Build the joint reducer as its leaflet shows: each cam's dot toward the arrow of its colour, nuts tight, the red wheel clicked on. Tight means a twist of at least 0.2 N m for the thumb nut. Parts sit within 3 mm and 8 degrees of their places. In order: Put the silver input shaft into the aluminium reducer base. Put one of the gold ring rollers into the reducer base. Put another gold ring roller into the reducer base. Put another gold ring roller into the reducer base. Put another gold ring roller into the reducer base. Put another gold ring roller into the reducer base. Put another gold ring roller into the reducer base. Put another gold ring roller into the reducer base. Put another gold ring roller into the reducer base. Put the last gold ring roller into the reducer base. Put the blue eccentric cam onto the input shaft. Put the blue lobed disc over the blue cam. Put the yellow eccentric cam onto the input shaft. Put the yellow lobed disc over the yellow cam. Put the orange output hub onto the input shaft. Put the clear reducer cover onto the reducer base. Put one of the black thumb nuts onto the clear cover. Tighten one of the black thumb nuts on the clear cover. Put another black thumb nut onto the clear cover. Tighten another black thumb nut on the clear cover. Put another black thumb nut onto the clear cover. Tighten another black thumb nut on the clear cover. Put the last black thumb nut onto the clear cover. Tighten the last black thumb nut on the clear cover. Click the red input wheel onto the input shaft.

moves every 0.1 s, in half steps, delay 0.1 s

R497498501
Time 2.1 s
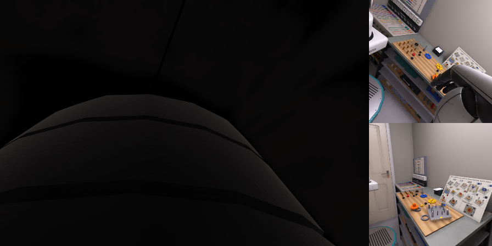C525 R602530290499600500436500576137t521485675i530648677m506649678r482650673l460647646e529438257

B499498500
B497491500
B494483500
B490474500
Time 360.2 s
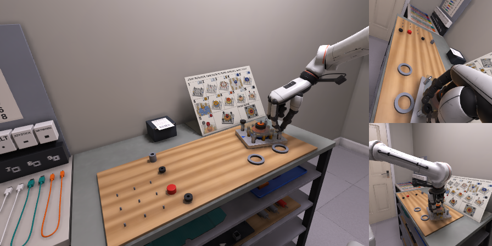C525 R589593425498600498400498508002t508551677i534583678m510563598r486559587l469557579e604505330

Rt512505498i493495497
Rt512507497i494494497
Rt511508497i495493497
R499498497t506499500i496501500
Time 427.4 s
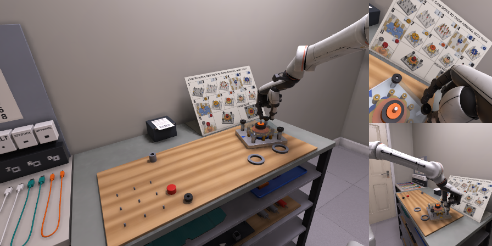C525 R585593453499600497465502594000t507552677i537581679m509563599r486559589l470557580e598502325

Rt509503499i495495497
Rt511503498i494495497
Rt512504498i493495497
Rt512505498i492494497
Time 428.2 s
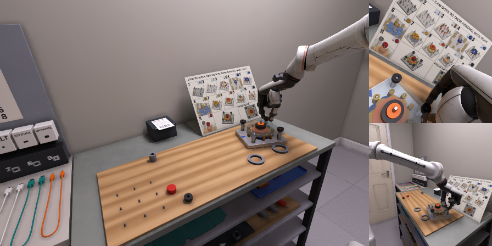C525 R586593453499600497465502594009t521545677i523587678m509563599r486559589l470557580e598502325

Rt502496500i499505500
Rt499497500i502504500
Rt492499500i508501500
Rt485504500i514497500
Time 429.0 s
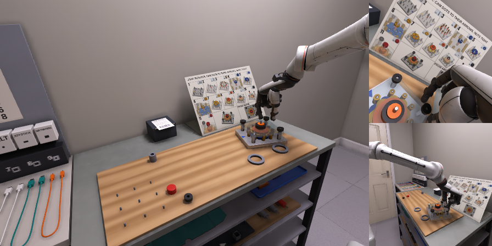C525 R585593453499600497465502594001t504550677i540582678m509563599r486559589l470557580e598502325

Rt508509499i495491498
Rt507505500i495494499
Rt507504499i495495498
Rt509503500i495495498
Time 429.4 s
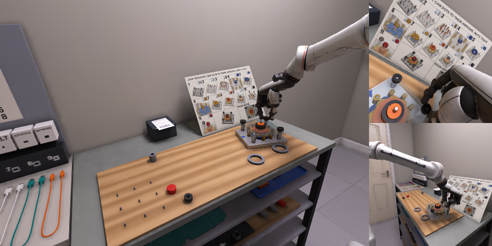C525 R585593453499600497465502594000t507552677i537581679m509563599r486559589l470557580e598502325

Rt510503499i494495497
Rt511504498i493495497
Rt511505498i492495497
Rt511506498i493494498
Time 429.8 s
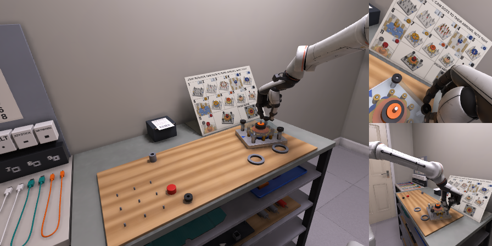C525 R585593453499600497465502594006t514547677i530585678m509563599r486559589l470557580e598502325

Rt510507498i494493498
Rt509508498i496492498
Rt504499499i497502499
Rt502496500i499505500
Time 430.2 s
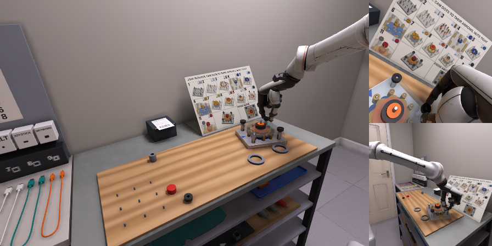C525 R586593453499600497465502594009t521544677i522587678m509563599r486559589l470557580e598502325

Ri501505500
Rt495498500i505503500
Rt488502500i512498500
Rt483506499i516494500
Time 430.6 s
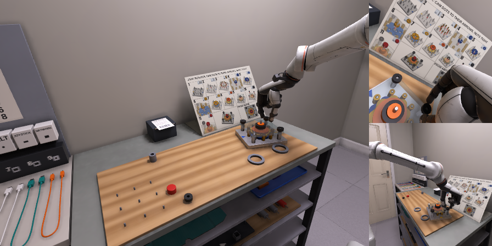C525 R585593453499600497465502594014t516541677i528591678m509563599r486559589l470557580e598502325

Rt486508500i514492500
Rt494509499i506492499
Rt502510500i498491499
Rt507510499i494490498
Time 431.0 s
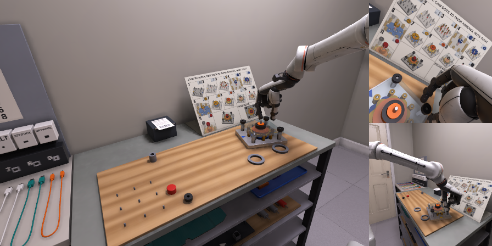C525 R585593453499600497465502594000t504552676i540581678m509563599r486559589l470557580e598502325

Rt508506500i495493499
Ri496495498
Rt508503499i495495498
R501500498t509503499i494496498
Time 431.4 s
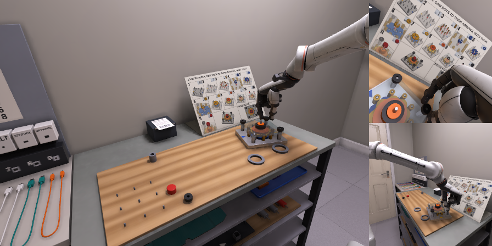C525 R585593453499600497465502594000t507552677i536581678m509563599r486559589l470557580e598502325

Rt510503498i493496497
Rt512504498i493495497
Rt512505498i493494497
Rt512507498i494493498
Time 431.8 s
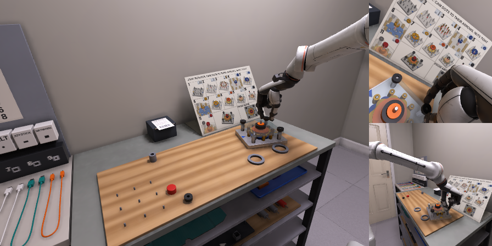C525 R585593453499600497465502594007t515546677i528585678m509563599r486559589l470557580e598502325

Rt510508498i495493498
Rt505500500i496501500
Rt503497500i498504500
Rt502496500i500505500
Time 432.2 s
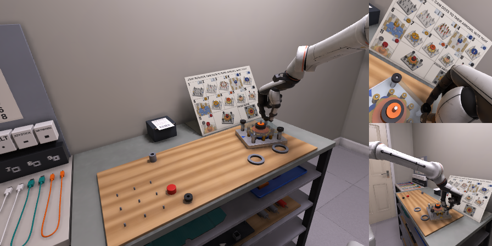C525 R586593453499600497465502594010t521544677i522588678m509563599r486559589l470557580e598502325

Rt498497500i503504500
Rt490500500i509501500
Rt484505500i515496500
Rt484508500i516492500
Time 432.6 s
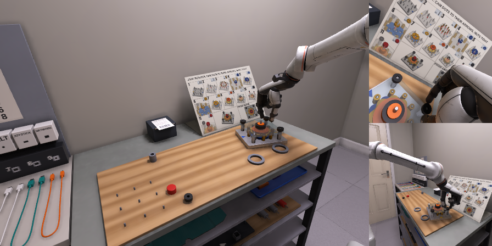C525 R585593453499600497465502594013t512542677i531590678m509563599r486559589l470557580e598502325

Rt491509499i509491499
Rt500509499i501491499
Rt506510499i495491498
Rt507509499i494491498
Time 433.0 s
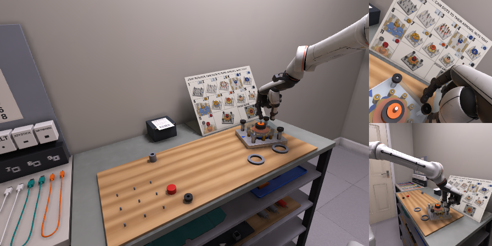C525 R585593453499600497465502594000t506552676i539580678m509563599r486559589l470557580e598502325

Rt507505500i495494499
Rt508504499i496495498
Rt509503499i495495498
Rt510503498i494496497
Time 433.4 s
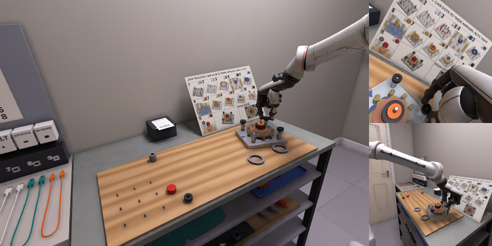C525 R585593453499600497465502594000t508551677i536582678m509563599r486559589l470557580e598502325

Rt511504498i493496497
Rt512505498i493495497
Rt512506498i493494497
Rt511507498i495493498
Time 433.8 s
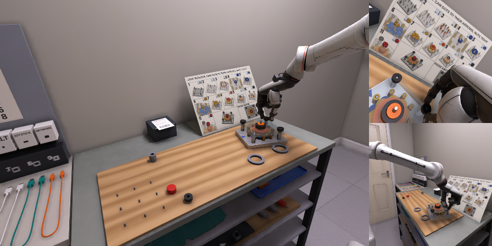C525 R586593453499600497465502594007t516546676i527586678m509563599r486559589l470557580e598502325

Ri497492498
Rt504498500i498502500
Rt502496500i499505500
Rt500496500i501505500
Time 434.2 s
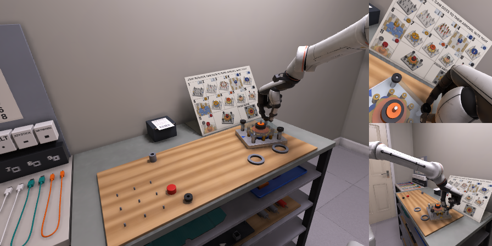C525 R585593453499600497465502594012t522543677i523588678m509563599r486559589l470557580e598502325

Rt493498500i506502500
Rt486503500i513498500
Rt483507500i516493500
Rt488509500i512492500
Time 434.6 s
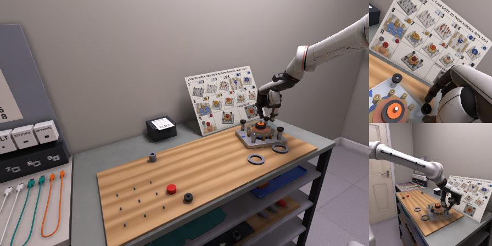C525 R585593453499600497465502594011t509544677i535588678m509563599r486559589l470557580e598502325

Rt496509499i504491499
Rt504510499i497491498
Rt507510499i494490498
Rt507505500i495494499
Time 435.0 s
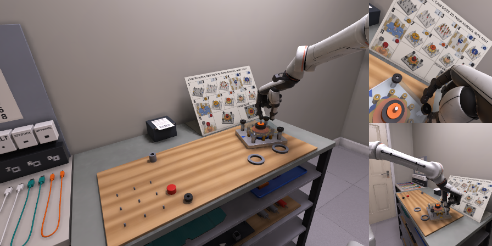C525 R585593453499600497465502594000t506553676i538580678m509563599r486559589l470557580e598502325

Rt507504500
Rt508504500i496495498
Rt509504499i496495497
Rt509504499i495495498
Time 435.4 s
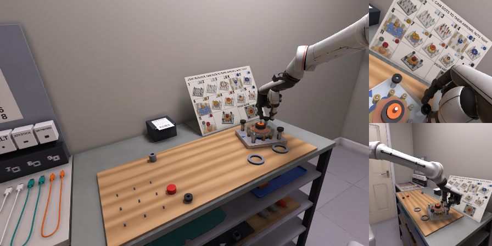C525 R585593453499600497465502594000t508551677i536582678m509563599r486559589l470557580e598502325

Rt510504498i495495497
Rt509504498i494495497
Rt510505498i495494497
Ri496493498
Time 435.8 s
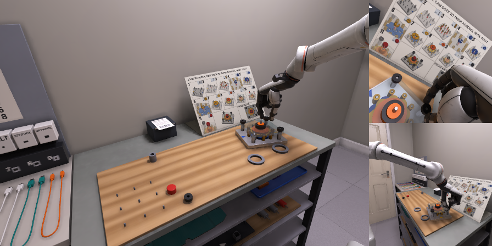C525 R585593453499600497465502594006t513547676i530585678m509563599r486559589l470557580e598502325

Rt502499500i499501500
Rt500496500i501504500
Rt499496500i502504500
Rt497498500i504502500
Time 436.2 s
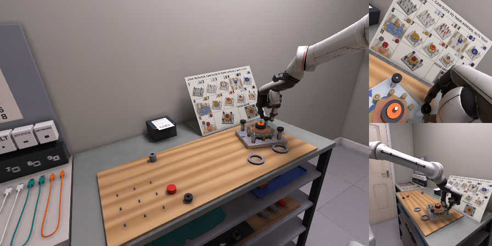C525 R585593453499600497465502594012t515543677i529589678m509563599r486559589l470557580e598502325

Rt492502500i507498500
Rt489505500i509495500
Rt490507500i508494500
Rt496507500i504493500
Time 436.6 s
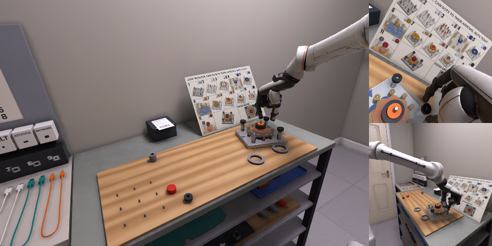C525 R585593453499600497465502594006t504547677i539585678m509563599r486559589l470557580e598502325

Rt503508500i499492499
Rt507509499i495490498
Rt509506500i495493498
hold
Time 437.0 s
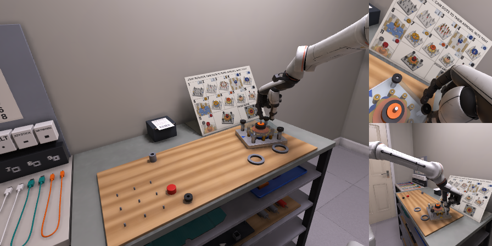C525 R585593453499600497465502594000t506553677i538580678m509563599r486559589l470557580e598502325

hold
Ri497494498
Rt506505499
Ri496494498
